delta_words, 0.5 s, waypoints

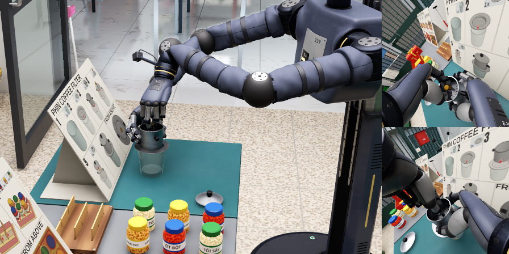R -99 811 1655, 37 48 -80, -91 0 -41, 60, tips 14 9 124, 24 84 125, 6 83 125, -10 43 56, -22 42 51. L -97 774 1651, 1 100 -3, 40 2 92, 12, tips 15 -30 124, 24 -57 126, 7 -58 125, -10 -40 66, -21 -39 60. Base. Camera 929, 1 43 90, 100 -2 0

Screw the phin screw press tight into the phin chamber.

R up 1 near 1 tipaway 0 close 15t504537492i499484498m500481495r500500500l501499501 L right 1 near 1 tipaway 1 cw 58 tipright 2 close 12t502481494i498510496m499510495r500500497l500500497 B500500500
